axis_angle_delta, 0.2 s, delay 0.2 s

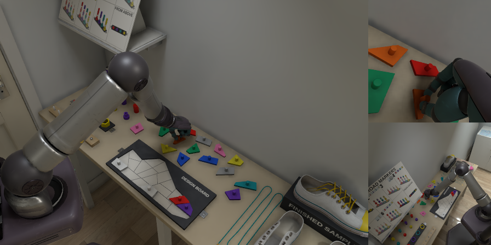R 576 233 25, 0 0 -100, 98 17 0, 1, tips 15 34 124, 16 57 125, 6 44 73, -10 40 65, -21 39 59. Camera 208 -582 955, 31 65 -69, 90 -43 1

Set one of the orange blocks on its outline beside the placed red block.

position: -1.2 -2.1 4.2; rotation: -0.05 0.02 -1.00 2.2; gripper: 0.0; thumb: 0.1 1.0 -0.2; index: 0.2 -0.9 -0.2; middle: 0.0 0.0 -0.4; ring: 0.0 0.0 -0.4; little: 0.1 0.1 -0.4
